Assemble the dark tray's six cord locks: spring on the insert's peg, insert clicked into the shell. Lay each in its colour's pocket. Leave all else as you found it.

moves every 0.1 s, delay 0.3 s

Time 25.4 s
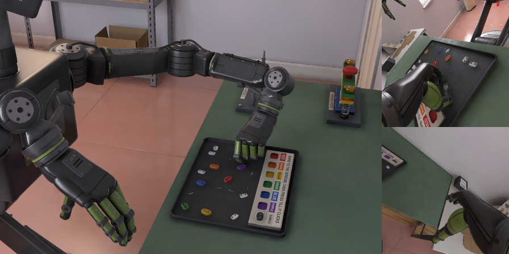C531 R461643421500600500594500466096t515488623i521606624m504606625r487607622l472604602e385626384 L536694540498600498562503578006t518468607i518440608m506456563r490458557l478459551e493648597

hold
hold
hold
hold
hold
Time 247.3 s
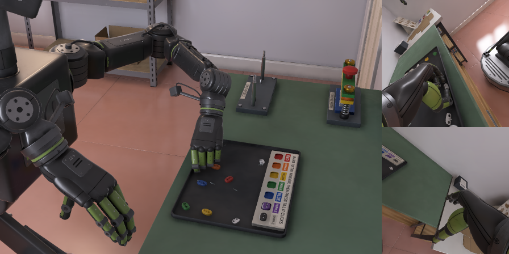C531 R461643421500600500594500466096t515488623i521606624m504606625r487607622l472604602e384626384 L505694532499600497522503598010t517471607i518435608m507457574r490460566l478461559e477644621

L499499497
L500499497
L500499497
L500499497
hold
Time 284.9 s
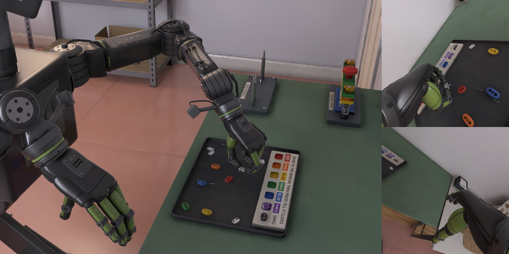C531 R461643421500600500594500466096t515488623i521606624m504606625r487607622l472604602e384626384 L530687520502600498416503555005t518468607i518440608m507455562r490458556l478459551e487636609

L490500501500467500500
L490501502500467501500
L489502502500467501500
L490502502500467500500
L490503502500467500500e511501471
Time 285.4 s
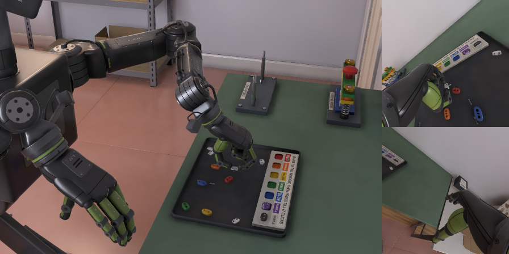C531 R461643421500600500594500466096t515488623i521606624m504606625r487607622l472604602e384626384 L526687521502600499400502503005t518468607i518440608m507455562r490458556l478459551e493635599

L489504502500467501500e509494470
L489504502500467501500e507484469
L490504502500467500500e505479470
L492502502500471500500e503479474
L494503503500478500500e501485481
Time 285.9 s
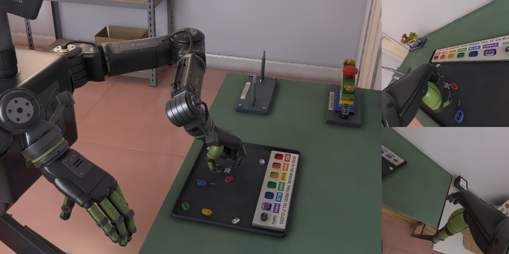C531 R461643420499600500594501466096t515488623i521606624m504606625r487607622l472604602e385627384 L520690522501600500417501445005t518468607i518440608m507455562r490458556l478459551e498633583

L496501502500487500500e501493489
Le500496495
L499499501500499500500
hold
hold
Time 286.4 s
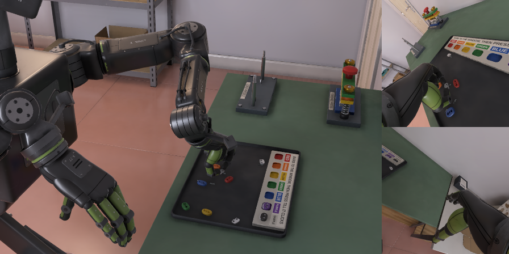C531 R461643420500600500594500466096t515488623i521606624m504606625r487607622l472604602e384626384 L517691522502600501440502420005t518468607i518440608m507455562r490458556l478459551e499626575

hold
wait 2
L499502502
L499505503e500499499
L499506502e499494497
L500504501e499493496
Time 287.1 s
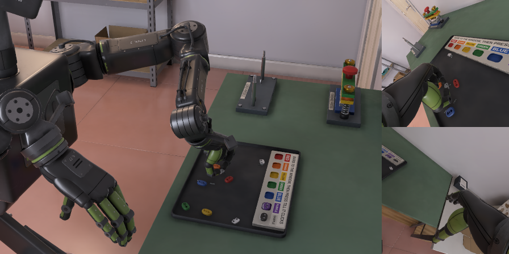C531 R461643420500600500594500466096t515488623i521606624m504606625r487607622l472604602e384626384 L517691522502600501440502420005t518468607i518440608m507455562r490458556l478459551e499626574

L500503500e500496497
L501501500e499493496
Le499494496
L501499501
L501499500e499494497
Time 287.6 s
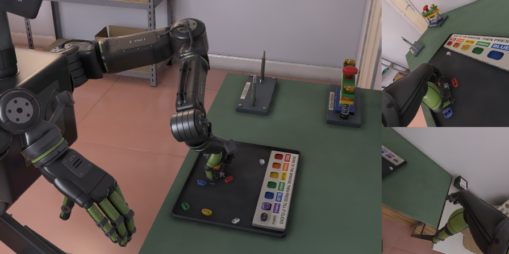C531 R461643420500600500594500466096t515488623i521606624m504606625r487607622l472604602e384626384 L517694522501600501440502420005t518468607i518440608m507455562r490458556l478459551e498623573

L501499500e499495496
L501498499500500499500e500499498
hold
L501499500
L501498500
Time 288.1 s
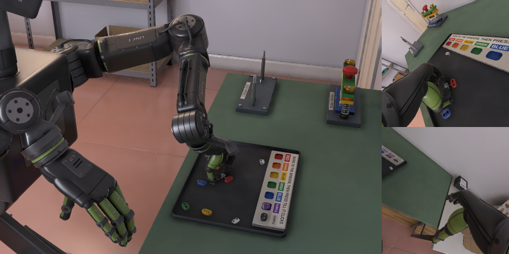C531 R461643420500600500594500466096t515488623i521606624m504606625r487607622l472604602e384626384 L518694522502600501440502420005t518468607i518440608m507455562r490458556l478459551e498621572

L501498499
L502499499
L502499499
L502499499
L501499499
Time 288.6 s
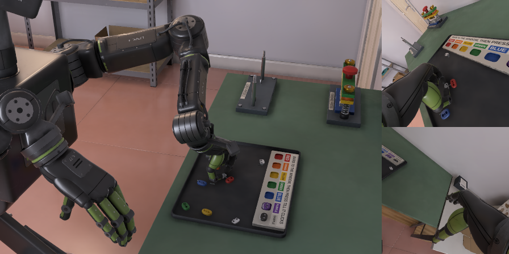C531 R461643420500600500594500466096t515488623i521606624m504606625r487607622l472604602e384626384 L519694521502600502440502420005t518468607i518440608m507455562r490458556l478459551e498621571

L501500499
hold
L501499500
L501499500
L501499499
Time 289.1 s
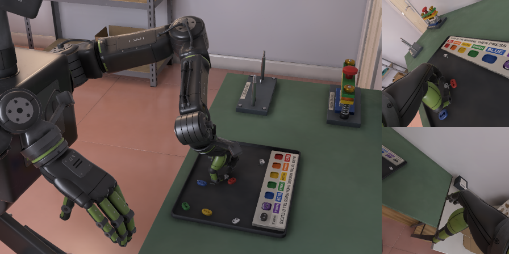C531 R461643420500600500594500466096t515488623i521606624m504606625r487607622l472604602e384626384 L520694520502600502440502420005t518468607i518440608m507455562r490458556l478459551e498621570

hold
L501499500
L501500500
L501500500
L501499500
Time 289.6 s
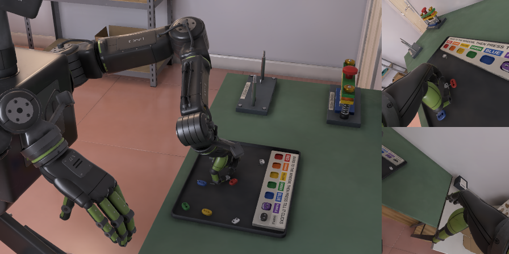C531 R461643420500600500594500466096t515488623i521606624m504606625r487607622l472604602e384626384 L521694519502600502440502420005t518468607i518440608m507455562r490458556l478459551e498622569

L501499500
L500499500
hold
hold
hold
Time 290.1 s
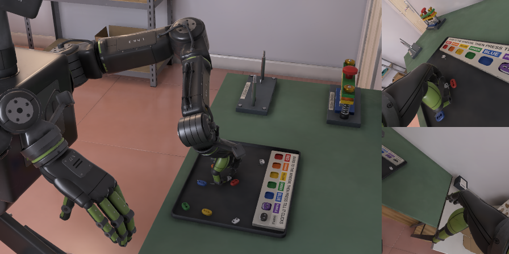C531 R461643420500600500594500466096t515488623i521606624m504606625r487607622l472604602e384626384 L522694519502600502440502420005t518468607i518440608m507455562r490458556l478459551e498622569

hold
L499499502
L498499502
L498499503
L498499503
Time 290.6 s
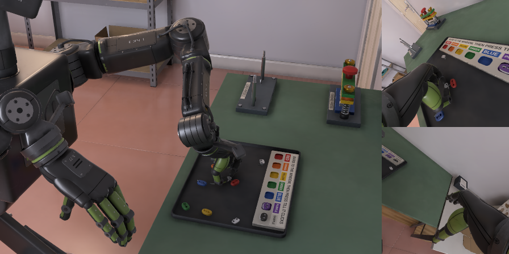C531 R461643420500600500594500466096t515488623i521606624m504606625r487607622l472604602e384626384 L522694519502600502440502420005t518468607i518440608m507455562r490458556l478459551e498622569

hold
L499499501
hold
hold
L500499501500501500500
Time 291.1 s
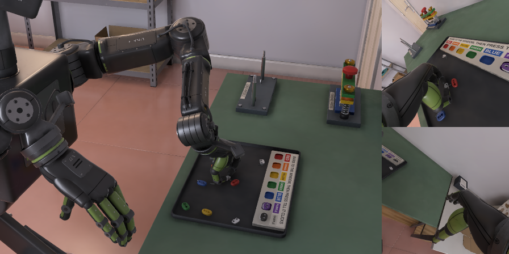C531 R461643420500600500594500466096t515488623i521606624m504606625r487607622l472604602e384626384 L521694519502600501440502420005t518468607i518440608m507455562r490458556l478459551e498622569

L501498501
L501498500500501500500
L501499499
hold
L500499500
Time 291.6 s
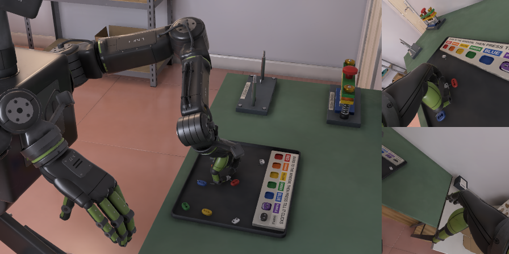C531 R461643420500600500594500466096t515488623i521606624m504606625r487607622l472604602e384626384 L521694519502600502439503421005t518468607i518440608m507455562r490458556l478459551e498622569

L501498500
hold
L500499500
L500499500
L501499500
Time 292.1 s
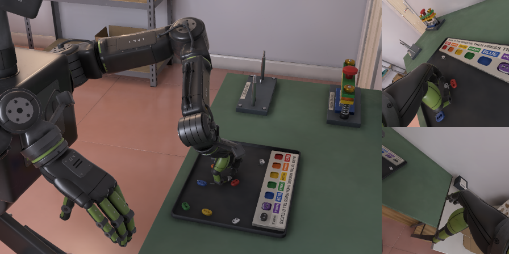C531 R461643420500600500594500466096t515488623i521606624m504606625r487607622l472604602e384626384 L522694519502600502439503421005t518468607i518440608m507455562r490458556l478459551e498622569

L501498500t501495497r500499499
L500499500
hold
hold
hold
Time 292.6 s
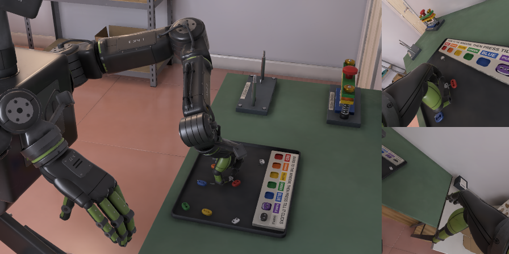C531 R461643420500600500594500466096t515488623i521606624m504606625r487607622l472604602e384626384 L523693518502600502439503421005t518468607i518440609m507455562r490457556l478459551e498622568

hold
L499499502
L498500502
L498500502
L499501502
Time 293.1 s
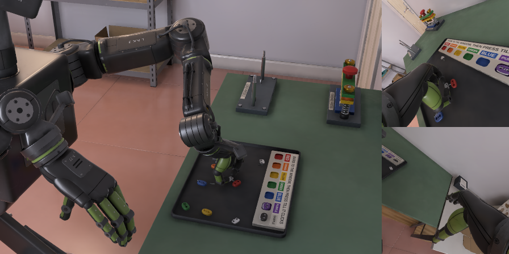C531 R461643420500600500594500466096t515488623i521606624m504606625r487607622l472604602e384626384 L523694518502600502439503421005t518468607i518440609m507455562r490457556l478459551e498622568

L500500501
L501500500
L501499499
hold
L500499500
